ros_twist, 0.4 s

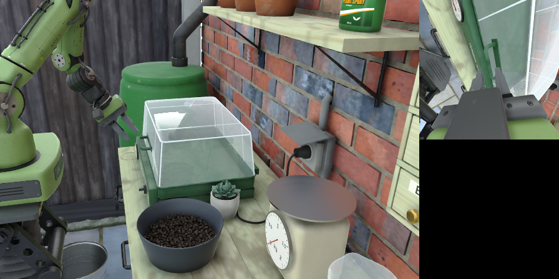R 340 178 170, 58 0 -82, 82 -2 58, 27. Camera 285 -980 619, 25 89 -38, 96 -26 1

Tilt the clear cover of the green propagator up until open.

twist: {linear: {x: 0.001, y: 0.002, z: -0.005}, angular: {x: -0.01, y: -0.03, z: 0.01}}
gripper: {position: 0.027}
